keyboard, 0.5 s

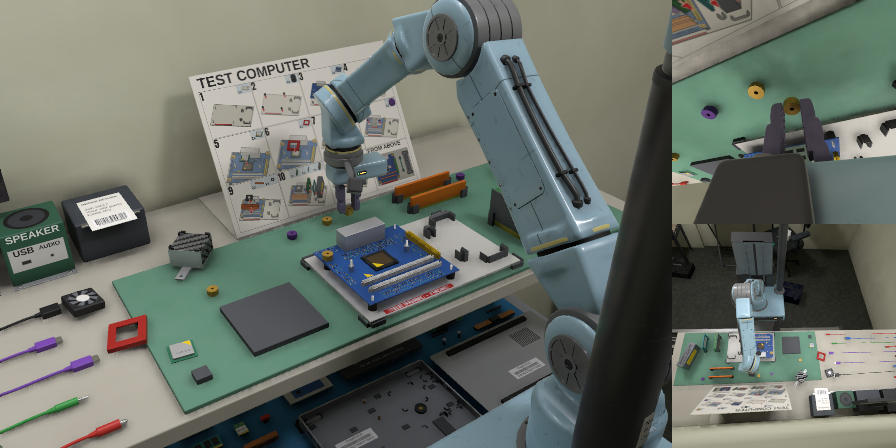R 3 577 1060, 0 100 0, 92 0 40, 16. Base. Camera 625, -1 50 86, 100 2 0

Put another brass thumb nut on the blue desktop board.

> d54 r42 s57 q55 x10
